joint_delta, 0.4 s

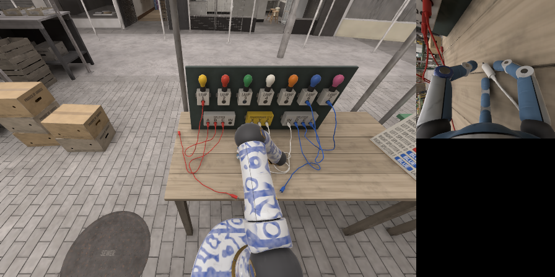R joints -7 69 -40 100 -60 -77 -142, 638 -47 22, 63 54 -57, -44 -36 -83, 35, tips 0 -26 146, 22 12 146, -22 12 146. Torso joints 568. Base. Head 0 46. Camera 21 151 774, 70 0 -72, 0 -100 0

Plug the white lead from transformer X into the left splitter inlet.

R504516508490509503494495t500505500i497498501m504498500 B500500500 E499500
